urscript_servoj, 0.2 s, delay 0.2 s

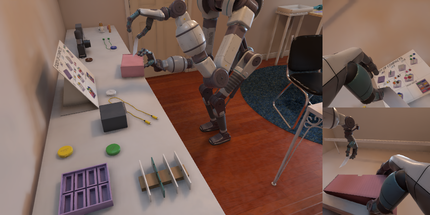R joints 25 0 -1 99 141 -46 -130, 687 -53 861, 82 57 2, -4 1 100, 68, tips 22 15 153, 30 103 155, 6 104 155. L joints 62 26 -6 128 12 -81 21, 772 266 1153, 64 3 -77, -77 -3 -64, 43, tips 21 -26 153, 30 -90 154, 6 -90 154. Torso joints 418. Base. Camera 973 1411 1448, -23 -79 -56, -96 30 -2
servoj([0.4343, -0.0033, -0.0235, 1.7271, 2.4614, -0.8026, -2.2618]) # right
rq_move(110) # right
set_thumb([0.022, 0.015, 0.153]) # right
set_index([0.030, 0.103, 0.155]) # right
set_middle([0.006, 0.104, 0.155]) # right
servoj([1.0876, 0.4549, -0.1050, 2.2321, 0.2113, -1.4208, 0.3696]) # left
rq_move(162) # left
set_thumb([0.021, -0.026, 0.153]) # left
set_index([0.030, -0.090, 0.154]) # left
set_middle([0.006, -0.090, 0.154]) # left
set_torso([0.418])
set_base([0.000, 0.000, 0.0000])

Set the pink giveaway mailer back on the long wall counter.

servoj([0.4375, -0.0043, -0.0203, 1.7008, 2.4769, -0.8258, -2.2797]) # right
rq_move(141) # right
set_thumb([0.024, 0.045, 0.148]) # right
set_index([0.029, 0.085, 0.153]) # right
set_middle([0.007, 0.092, 0.152]) # right
servoj([1.0878, 0.4546, -0.1055, 2.2305, 0.2112, -1.4198, 0.3695]) # left
rq_move(163) # left
set_index([0.030, -0.089, 0.154]) # left
set_middle([0.006, -0.089, 0.154]) # left
set_base([0.000, 0.000, 0.0003])
